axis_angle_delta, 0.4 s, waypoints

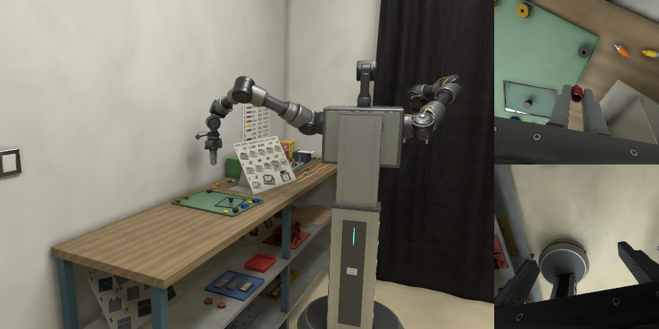R 568 -274 256, 0 0 -100, 0 -100 0, 110. L -18 750 183, 0 0 -100, 100 -5 0, 17. Base. Camera -1973 -104 612, 93 32 -20, 32 -95 0

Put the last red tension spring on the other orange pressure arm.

right position: 0.0 0.0 0.0
left position: 2.0 0.1 13.1; rotation: -0.01 -0.03 1.00 15.4; gripper: 0.0
base: 0.0 0.0 0.0
